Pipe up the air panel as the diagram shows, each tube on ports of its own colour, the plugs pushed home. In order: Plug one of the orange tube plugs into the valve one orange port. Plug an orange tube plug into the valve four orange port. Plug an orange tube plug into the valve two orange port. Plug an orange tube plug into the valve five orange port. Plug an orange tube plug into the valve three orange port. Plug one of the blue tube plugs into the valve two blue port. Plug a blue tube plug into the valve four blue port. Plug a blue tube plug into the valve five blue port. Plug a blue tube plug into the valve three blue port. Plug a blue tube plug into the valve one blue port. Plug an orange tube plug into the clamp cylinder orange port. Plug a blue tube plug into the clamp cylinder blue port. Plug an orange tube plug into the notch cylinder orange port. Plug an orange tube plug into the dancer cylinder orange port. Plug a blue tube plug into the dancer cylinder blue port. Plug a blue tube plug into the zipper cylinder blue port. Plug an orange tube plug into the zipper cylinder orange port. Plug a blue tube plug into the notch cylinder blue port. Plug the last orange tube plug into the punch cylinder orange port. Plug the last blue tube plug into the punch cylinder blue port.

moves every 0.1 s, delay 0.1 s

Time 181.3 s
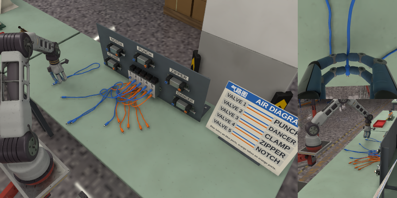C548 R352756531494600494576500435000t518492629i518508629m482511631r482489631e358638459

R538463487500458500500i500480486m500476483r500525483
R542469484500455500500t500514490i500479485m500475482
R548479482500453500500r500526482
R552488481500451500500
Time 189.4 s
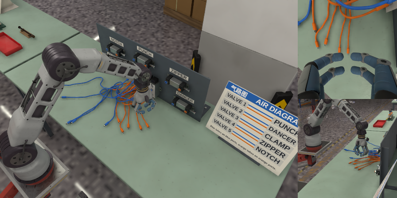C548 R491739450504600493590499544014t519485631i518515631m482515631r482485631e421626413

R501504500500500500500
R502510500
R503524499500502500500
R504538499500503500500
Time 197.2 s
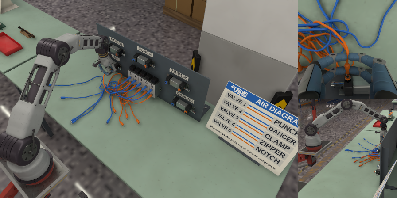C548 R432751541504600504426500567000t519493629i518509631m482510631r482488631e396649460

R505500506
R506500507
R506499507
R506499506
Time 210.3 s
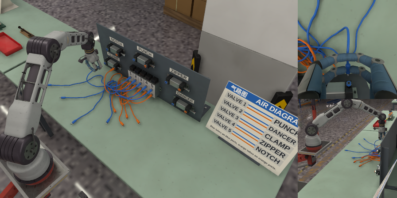C548 R409749549504600504425500566000t518495629i518505629m482512633r482490632e384649463

R505501506t500509493i500487490m500477484r500521485
R502501502t500514490i500482486m500472478r500526480
Ri500482487
Rt500513492
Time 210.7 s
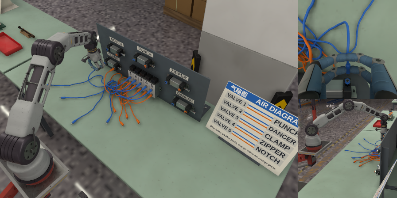C548 R412750552504600504424500565000t518494628i518505628m482512633r482490632e386653466

Ri500481487
Rt500510494i500485490m500477483r500522485
Rt501513491i500480486m500472478r500526480
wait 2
R498496498501504500500
R495491494500509500500
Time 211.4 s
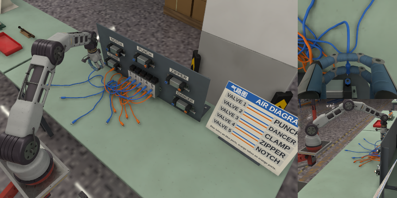C548 R412751552504600504425500566000t519495629i518505629m482512633r482490632e386652465

R488480487500518500500
R483472480500528500500
R481471474500535499500
R482481470499540500500
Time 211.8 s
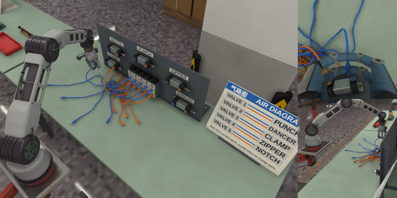C548 R406741545505600503450500587000t519495629i518505629m482512633r482490632e381640458

R484495465499545500500t499511493i500483488m500474481r500524483
R487507461499548500500t499506495i500488492m500479486r500519488
R488513459500550499500t500502498i500494496m500485491r500513492
R488514459499551499500t500498500i500501500m500492495r500507496
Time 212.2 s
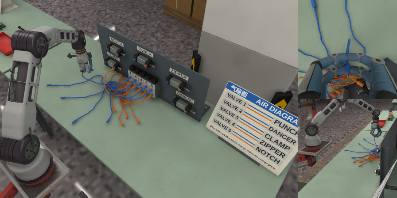C548 R400740529506600499517500599000t518495629i518505629m482512633r482490632e377630449

R488515459499552500500t500497501i500502501m500492496r500506497
R489516459499552500500t500498500
R489515458499551500500i500501500r500507497
R489515459499551500500t500506496i500492495m500484490r500515491
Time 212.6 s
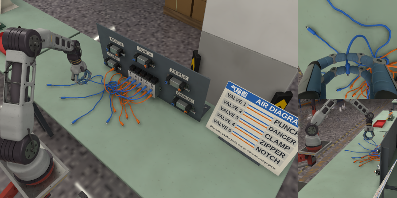C548 R394747511504600494581500558000t518491630i518507629m482512633r482489632e376624443

R489515459499551500500t500512492i500484488m500476483r500523484
R489515458499551500500t500514490i500481485m500473479r500527479
R488514458499551500500t500509494i500487491m500477484r500523484
R488515459499551500500t500504498i500493496m500483489r500517490
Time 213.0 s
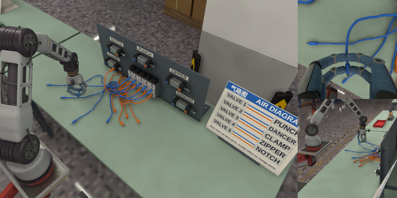C548 R389753495499600493600500495000t519495628i518505628m482512633r482489632e376620438

R489515459499551500500t500499500i500499499m500489493r500511494
R490516460499548500500t500497501i500503501m500493496r500507496
R492519469499537500500t500497501i500503501
R495522480499525500500
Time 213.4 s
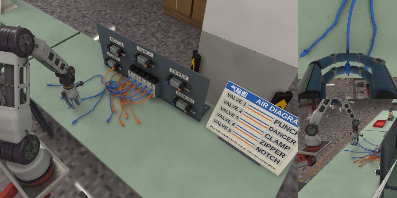C548 R384760477494600495569501428000t519493629i518506628m482512633r482489632e376617433

R497521490500513500500t500505497i500492496m500485491r500515491
R499518497500504500500t500512492i500484489m500477483r500523483
R500512500t500514491i500480486m500473479r500527479
R500505500t500510494i500485490m500475482r500525482
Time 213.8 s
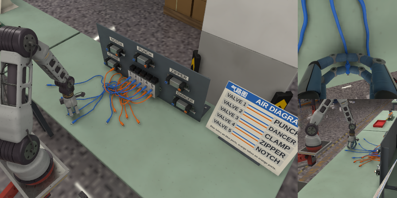C548 R382769472493600496550500413000t519494628i518505627m482512633r482489632e377620438

R500502500t500505497i500491494m500481487r500518487
Rt500495501i500503500m500494494r500505495
Rt500488503i500512503m500504498r500495498
Rt500487503i500513503m500506498r500493498
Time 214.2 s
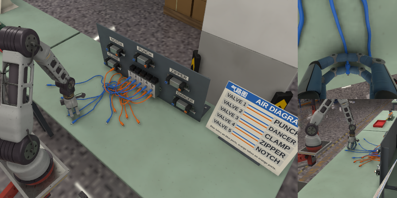C548 R382770472493600496550500413000t519494628i518505627m482512632r482489632e378621439

Rt500488504i500510503m500507500
Rt500491504m500504500r500496500
Ri500501501r500499501
Rt500494504m500499500
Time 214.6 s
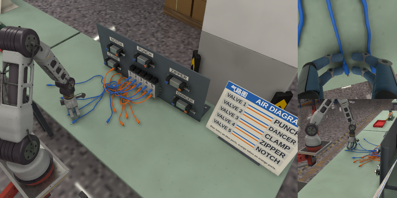C548 R383770472493600496550500413018t519484628i518517631m482518630r482483630e378621439

Rt500495504
R500502500t500495505
R500503500
R499504500t499496505r500501500
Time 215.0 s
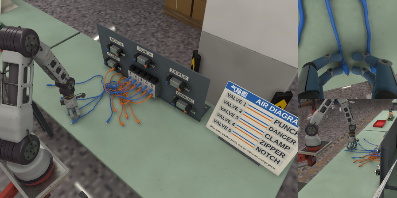C548 R383770472493600496550500413019t519482629i518517631m482517630r482482631e378621439

R499505500
R500505500
Rt500495506
hold
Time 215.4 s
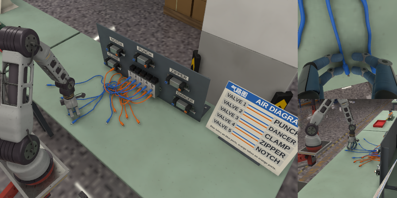C548 R383770472493600497550501413018t518483629i518517631m482517630r482483631e377621439

R499505499t500495507
Rt500494507
hold
hold
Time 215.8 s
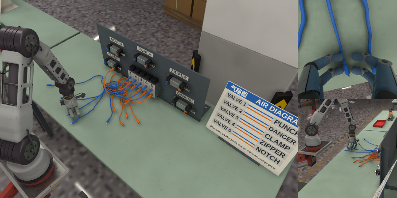C548 R382770472493600497550501413017t518484629i518517631m482517630r482483631e377621439

R500503499t500496505i500498500m500499501r500502500
R500500499t500497502i500498499m500499500r500502499
R499495500498497501500t500501499i500494497m500494497r500506497
R499490501498493501500t500505497i500490495m500490495r500510495
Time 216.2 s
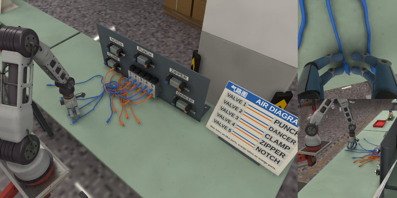C548 R382769472493600496551500414016t518483631i518515630m482515630r482485630e377620438

R497493504498484502500t500507496i500490495m500490495r500510495
R496500506498478503500t500500501i500503502m500503502r500496502
R497507504499484502500
R499510501
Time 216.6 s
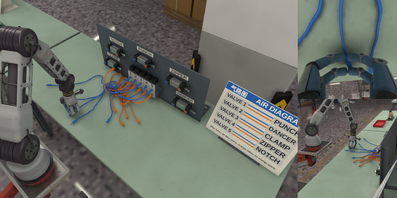C548 R381768474492599492570500428007t518487629i518510628m482510628r482490628e376620438

R500509501
R501506500
hold
R500502500i500501501
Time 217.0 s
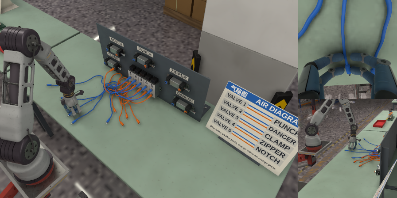C548 R381771474492599492571500430013t518485630i518514630m482515630r482485630e377622441

hold
Rt500499501i500502501
Rt500499502
Ri500502502
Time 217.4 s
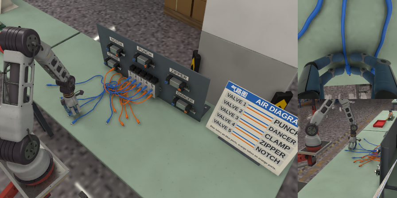C548 R381771474492599492571500430013t518485630i518514630m482515630r482485630e377622441

R500501500499500501500t500501501i500500501m500499500r500501500
Rt500504501i500496501m500496500r500504500
hold
Rt500502499i500496498m500495498r500504498
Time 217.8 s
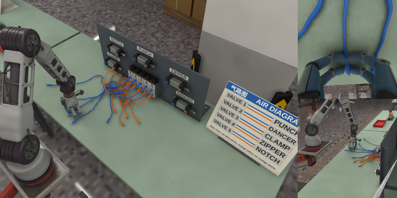C548 R381771474491599492571500430009t518488630i518513630m482513630r482486630e377623441

Rt500505497i500491495m500491495r500509495
Rt500502499i500496498m500495498r500505498
Rm500495498r500505498
Rt500502500i500497499m500494498r500506498
Rt500503499i500495498m500492497r500507497
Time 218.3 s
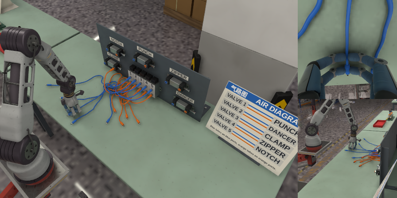C548 R381771474491599491571500430003t518490629i518509629m482512630r482488630e377623441

Ri500494497m500491496r500508496
Rt500504498i500493497m500490495r500509496
R500499500t500505497i500493496r500510495
R500491500i500492495m500489494r500511494
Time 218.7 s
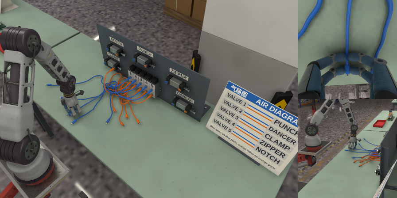C548 R381771474491599491571500430002t518491629i518508629m482511630r482488630e377623441

R500480500t500506497i500491495m500488494r500513494
R500477500i500490495m500487493r500513493
R500482500i500491496m500488494r500512494
R500489500i500491495
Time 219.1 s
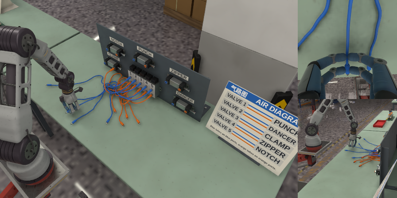C548 R381763474491599492571500430001t518491630i518508629m482511631r482488631e376618435

Rm500487493
R500499500r500513493
hold
Rt500506496
R501499501500499500500
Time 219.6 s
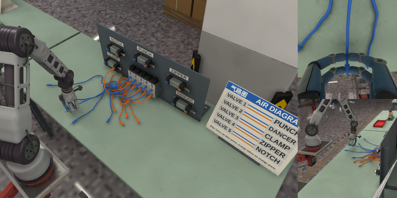C548 R381761474491599491571500430001t518491630i518508629m482511631r482488631e375617434

R501498502500497500500
R502494507500489500500
R503487516500478500500
R506480525501466500500
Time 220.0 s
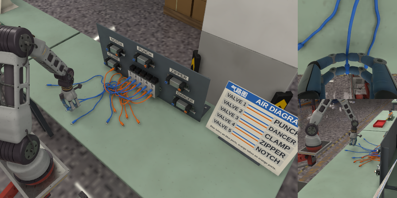C548 R382759476492599490579500439001t518491630i518508629m482511631r482488631e375617434

R508474532501456500500t500507496i500490494m500486492r500514492
R509470536501450500500t500509494i500488492m500484490r500516490
R509469538501447500500t500510494i500485491m500482489r500519489
R510472538500446500500t500511492i500483489m500480486r500521486
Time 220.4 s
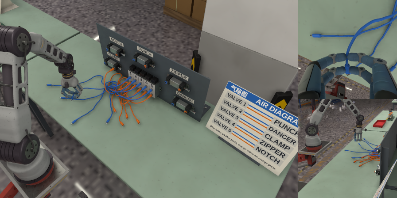C548 R386747490500599489600500502001t518492630i518508629m482511631r482488631e373616433

R510478538500446500500t500513491i500481487m500477484r500523484
R510485539501447500500t500514490i500479485m500475482r500525482
R510490539501446501500
R510495539501446501500
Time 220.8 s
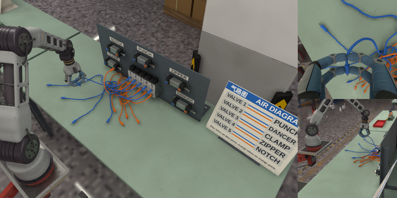C548 R391738507508599492567500574000t518492630i518508629m482511631r482488631e372619437

R511496539501446501500t500514490r500526482
R511497539501447500500
R512499539501448500500
R513504538501451501500
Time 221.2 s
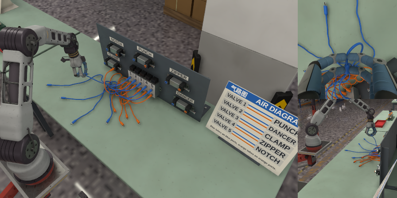C548 R396737524510599500492500600000t518492630i518508629m482511631r482488631e374624444

R515512537500457501500
R517519535501465500500
R519524533501473500500
R520523530501480500500
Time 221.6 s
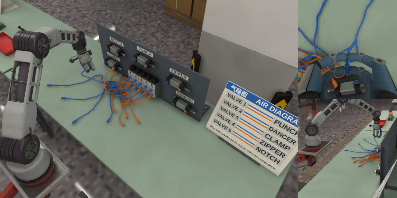C548 R403743540508600506437500578000t518492630i518508629m482511631r482488631e378635454

R519520526501487500500t500513491i500481487m500477484r500524484
R516513521501493500500t500509494i500486492m500482489r500519489
R512508515t500506496i500490496m500487493r500514493
R507504508i500490495m500487492
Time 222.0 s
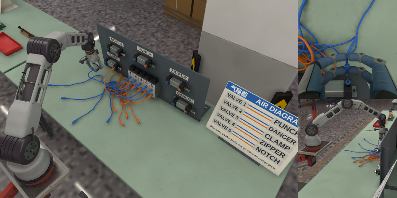C548 R410750551506600507425500566000t518492631i518508629m482511631r482488631e384648463

R504501504t500507495r500515492
Rm500486492
hold
hold
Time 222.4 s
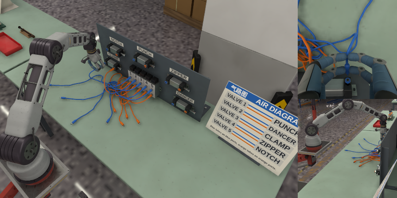C548 R412751552506600507425500566000t518492631i518508630m482511632r482488631e385650464

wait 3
R501500501
R502499503499500501500
R505499506498500501500
R507499508498501501500
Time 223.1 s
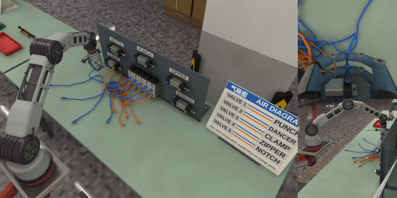C548 R412751553506600507425500566000t518492631i518508630m482511632r482488631e385651465

R507499508499501501500
R506500507
R505500506
R505500506
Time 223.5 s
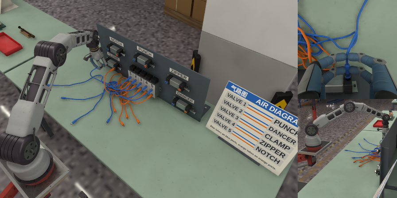C548 R415750556505600505426500567000t518492631i518508629m482511632r482488631e387657467

R506500507t500509494i500487493m500484490r500517491
R506500507t500511492i500485491m500481488r500519489
R505500506t500512491i500483489m500479485r500522486
R505500506t500514489i500481487m500477483r500524484
